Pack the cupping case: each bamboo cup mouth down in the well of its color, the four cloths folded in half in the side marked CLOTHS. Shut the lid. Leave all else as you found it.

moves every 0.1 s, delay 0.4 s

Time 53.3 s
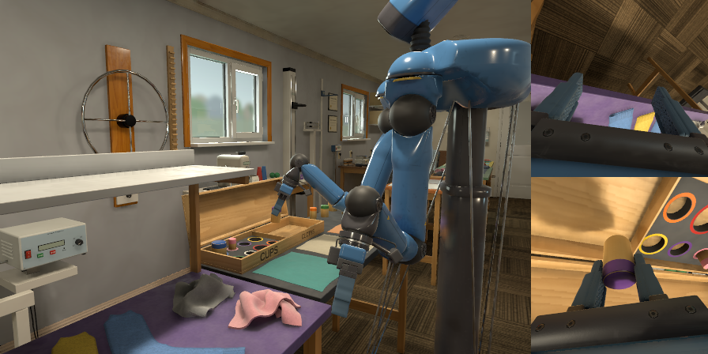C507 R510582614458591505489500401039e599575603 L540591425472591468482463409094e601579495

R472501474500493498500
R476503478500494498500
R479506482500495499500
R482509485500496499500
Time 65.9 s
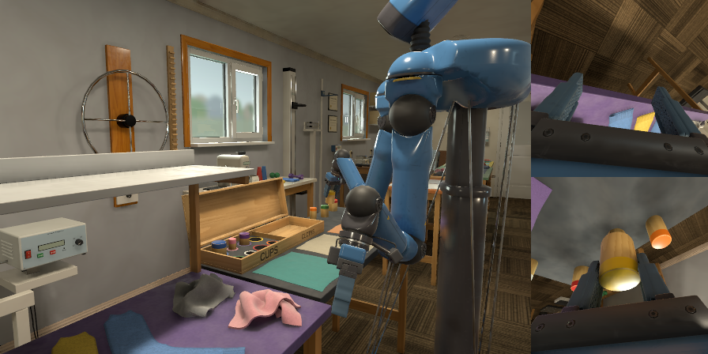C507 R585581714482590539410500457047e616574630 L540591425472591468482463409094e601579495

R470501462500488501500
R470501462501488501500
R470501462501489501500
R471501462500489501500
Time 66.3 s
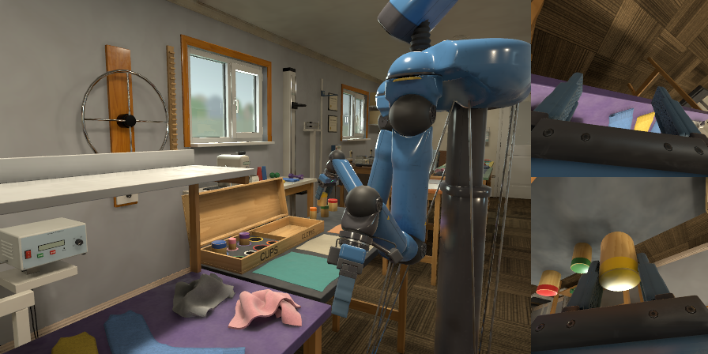C507 R572581697475590537418500443047e616576620 L540591425472591468482463409094e601579495

R471500462500488501500
R470500461500488501500
R470501462500488501500
R470501462499487500500
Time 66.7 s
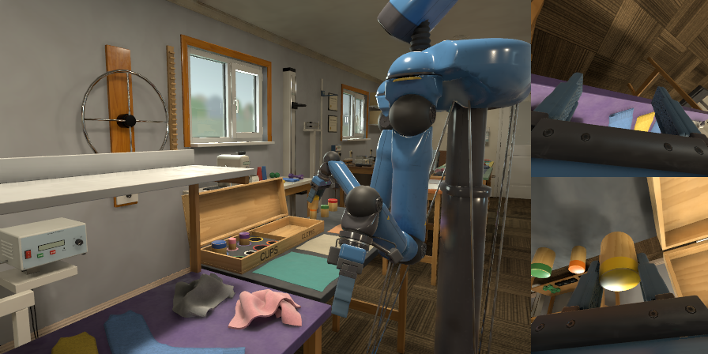C507 R559581680468589533429501430047e617578612 L540591425472591468482463409094e601579495

R469501462499486500500
R469501462499485500500
R469500462499484499500
R469500462499484499500
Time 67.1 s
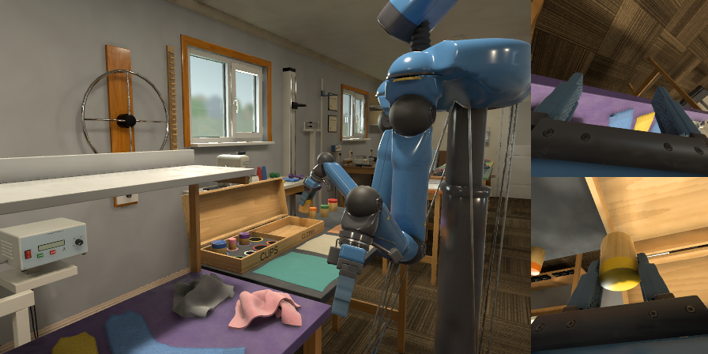C507 R546581663462588527443501418047e617579608 L540591425472591468482463409094e601579495

R469500463499484499500
R470500464499484498500
R470500465499484497500
R470500465499484497500
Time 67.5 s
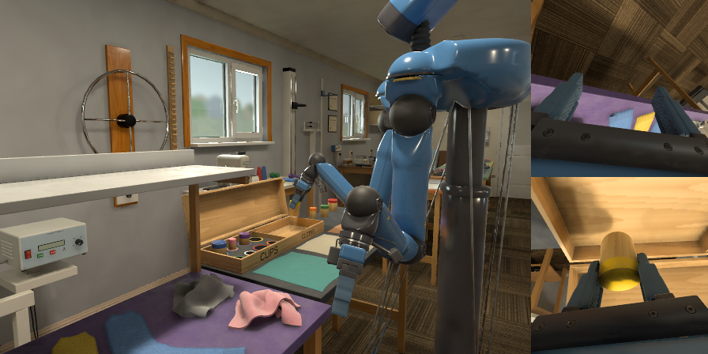C507 R530582644458589516466500406047e612578607 L540591425472591468482463409094e601579495

R470500465499484497500
R470501464499484497500
R469501464500485498500
R469501466500486498500
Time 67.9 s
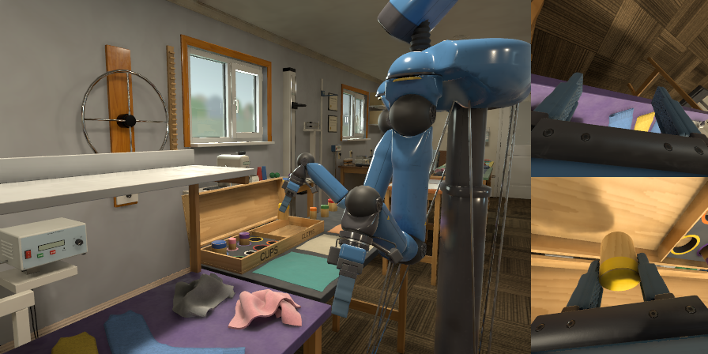C507 R517582628459591505489500401047e603576607 L540591425472591468482463409094e601579495

R472501470500488498500
R475501474500491498500
R478504479500494498500
R482508483500496499500
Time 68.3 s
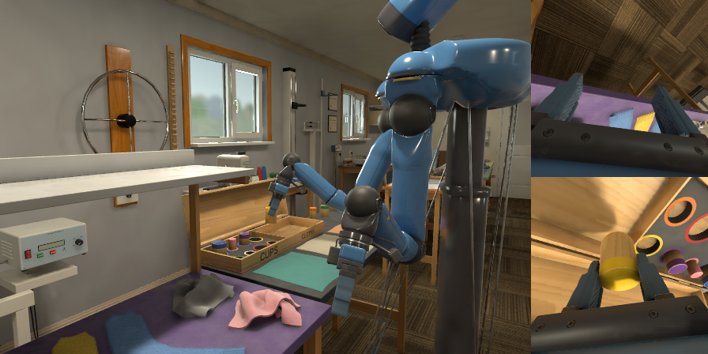C507 R505583615462593497510500400047e594573606 L540591425472591468482463409094e601579495

R486512488500497500500
R490515492500498500500
R495515496
R499513499
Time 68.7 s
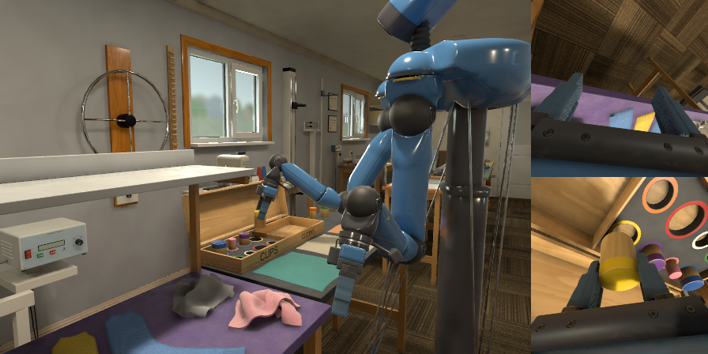C507 R494584604467594492522500402047e584569603 L540591425472591468482463409094e601579495

R501511500
R501509500
R500505500
hold
